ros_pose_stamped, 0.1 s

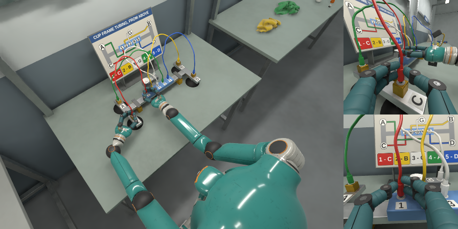R 771 -156 115, 100 0 -4, 0 -100 1, 6, tips 0 -13 144, 12 8 146, -12 11 146. L 695 11 114, 53 -85 -2, -85 -53 -3, 6, tips 0 13 144, 12 -9 146, -12 -12 147. Base. Camera 118 237 1040, 39 -36 -85, -67 -74 1
right_pose: {position: {x: 0.7706, y: -0.1559, z: 0.1151}, orientation: {x: 0.719, y: 0.004, z: 0.695, w: 0.005}}
right_gripper: {position: 0.0059}
right_thumb: {thumb_x: 0.0000, thumb_y: -0.0134, thumb_z: 0.1439}
right_index: {index_x: 0.0115, index_y: 0.0079, index_z: 0.1462}
right_middle: {middle_x: -0.0115, middle_y: 0.0113, middle_z: 0.1461}
left_pose: {position: {x: 0.6950, y: 0.0108, z: 0.1144}, orientation: {x: 0.619, y: -0.358, z: 0.617, w: 0.329}}
left_gripper: {position: 0.0058}
left_thumb: {thumb_x: 0.0000, thumb_y: 0.0125, thumb_z: 0.1445}
left_index: {index_x: 0.0115, index_y: -0.0091, index_z: 0.1461}
left_middle: {middle_x: -0.0115, middle_y: -0.0116, middle_z: 0.1465}
base: {forward: 0.0000, left: 0.0000, turn_left: 0.000}

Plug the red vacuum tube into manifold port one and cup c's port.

right_pose: {position: {x: 0.7712, y: -0.1566, z: 0.1003}, orientation: {x: 0.728, y: 0.004, z: 0.685, w: 0.005}}
right_gripper: {position: 0.0000}
right_thumb: {thumb_x: 0.0000, thumb_y: 0.0136, thumb_z: 0.1286}
right_index: {index_x: 0.0115, index_y: -0.0141, index_z: 0.1343}
right_middle: {middle_x: -0.0115, middle_y: -0.0114, middle_z: 0.1349}
left_pose: {position: {x: 0.6957, y: 0.0103, z: 0.0985}, orientation: {x: 0.627, y: -0.361, z: 0.609, w: 0.325}}
left_gripper: {position: 0.0000}
left_thumb: {thumb_x: 0.0000, thumb_y: -0.0158, thumb_z: 0.1281}
left_index: {index_x: 0.0115, index_y: 0.0126, index_z: 0.1345}
left_middle: {middle_x: -0.0115, middle_y: 0.0121, middle_z: 0.1348}
base: {forward: 0.0002, left: 0.0000, turn_left: 0.000}
